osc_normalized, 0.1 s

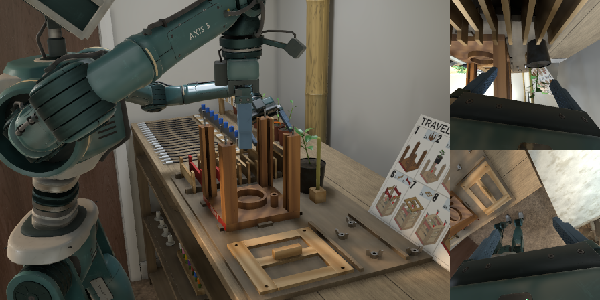R 423 -300 395, 0 0 -100, 0 -100 0, 110. L 522 396 162, 39 -71 -59, 92 29 26, 110. Base. Camera 408 -1089 638, -2 94 -33, 100 1 -4

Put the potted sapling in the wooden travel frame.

[0.000, 0.000, 0.000, 0.000, 0.000, 0.000, -1.00, 0.080, -0.046, -0.051, -0.110, 0.066, 0.142, -1.00, 0.000, 0.000, 0.000]
